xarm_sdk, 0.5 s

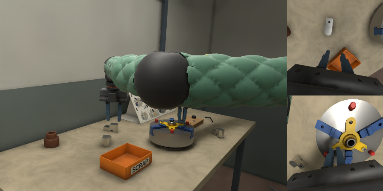R 691 49 105, -1 1 -100, 75 66 0, 10. L 850 351 150, 0 0 -100, -87 -50 0, 35. Base. Camera 208 1048 451, 57 -80 -21, -81 -59 5
right.set_servo_cartesian([690.8, 48.7, 104.7, -180.0, -0.5, 131.1])
right.set_gripper_position(80)
left.set_servo_cartesian([849.9, 351.2, 150.4, 179.8, -0.1, -60.0])
left.set_gripper_position(267)
base.move(0.0, 0.0, 0.0)

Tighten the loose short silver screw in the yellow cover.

right.set_servo_cartesian([691.0, 48.4, 105.3, -179.9, -0.4, 95.6])
right.set_gripper_position(196)
left.set_servo_cartesian([849.7, 351.1, 150.5, 179.8, -0.1, -60.0])
